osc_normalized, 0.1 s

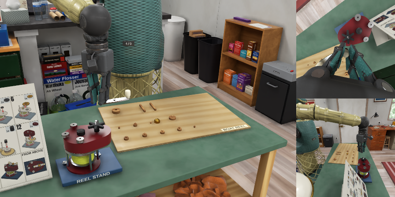R 901 -68 239, 0 0 -100, -37 -93 0, 13. Camera 1755 49 631, -91 3 -42, 3 100 2

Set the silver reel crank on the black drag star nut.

[0.072, -0.088, -0.037, -0.002, -0.003, 0.006, 0.89]
